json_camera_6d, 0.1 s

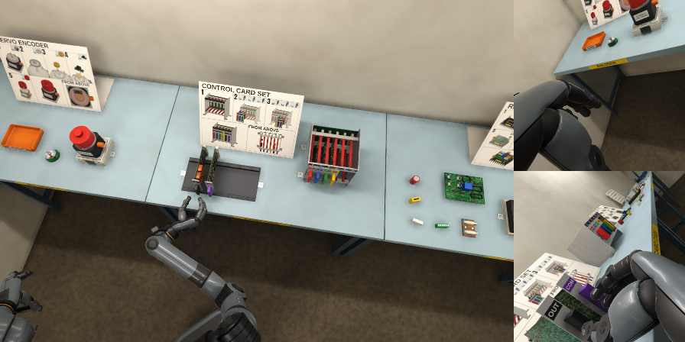R -248 119 1351, 16 -91 37, 99 15 -6, 28, tips 17 24 124, 26 69 124, 6 69 124, -15 70 121. L -714 381 1073, 0 38 92, 55 77 -32, 96, tips 17 13 122, 29 -106 123, 6 -107 125, -18 -107 121. Base. Camera 1368, 0 -38 -93
{"right": {"position": [-0.248, 0.119, 1.351], "rotation": [-0.001, -0.375, -0.927, 0.987, 0.151, -0.062], "gripper": 0.028, "thumb": [0.017, 0.024, 0.124], "index": [0.026, 0.069, 0.124], "middle": [0.006, 0.069, 0.124], "ring": [-0.015, 0.070, 0.121]}, "left": {"position": [-0.714, 0.381, 1.073], "rotation": [0.833, -0.512, 0.208, 0.553, 0.770, -0.318], "gripper": 0.096, "thumb": [0.017, 0.013, 0.122], "index": [0.029, -0.106, 0.123], "middle": [0.006, -0.107, 0.125], "ring": [-0.018, -0.107, 0.121]}, "base": [0.000, 0.000, 0.000]}

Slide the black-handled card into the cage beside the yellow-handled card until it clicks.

{"right": {"position": [-0.247, 0.112, 1.354], "rotation": [-0.001, -0.375, -0.927, 0.987, 0.151, -0.062], "gripper": 0.023, "thumb": [0.017, 0.030, 0.124], "index": [0.026, 0.065, 0.124], "middle": [0.006, 0.064, 0.124], "ring": [-0.014, 0.064, 0.121]}, "left": {"position": [-0.714, 0.381, 1.073], "rotation": [0.833, -0.512, 0.208, 0.553, 0.770, -0.318], "gripper": 0.096, "thumb": [0.017, 0.013, 0.122], "index": [0.029, -0.106, 0.123], "middle": [0.006, -0.107, 0.125], "ring": [-0.018, -0.107, 0.121]}, "base": [0.000, 0.000, 0.000]}
